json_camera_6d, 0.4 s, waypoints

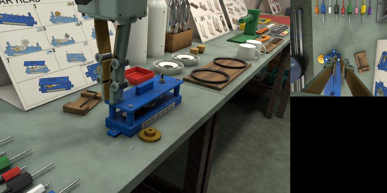R -72 -12 585, -4 91 42, -73 -32 60, 14. Base. Camera 331, 4 -91 -42
{"arm": {"position": [-0.072, -0.012, 0.585], "rotation": [-0.681, 0.283, -0.676, -0.731, -0.317, 0.604], "gripper": 0.014}, "base": [0.000, 0.000, 0.000]}

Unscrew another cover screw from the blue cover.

{"arm": {"position": [-0.072, -0.012, 0.585], "rotation": [-0.984, 0.033, -0.173, -0.170, -0.425, 0.889], "gripper": 0.014}, "base": [0.000, 0.000, 0.000]}
